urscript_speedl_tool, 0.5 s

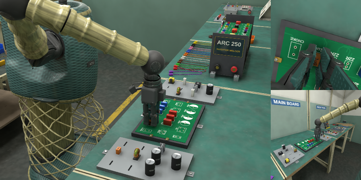R 58 610 1017, 0 100 0, 39 0 92, 11. Base. Camera 639, 0 43 90, 100 0 0

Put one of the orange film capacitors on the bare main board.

speedl(in_tool([0.000, -0.001, 0.000, 0.00, 0.00, 0.00]), a=5)
rq_move(195)
set_base([0.000, 0.000, 0.000])
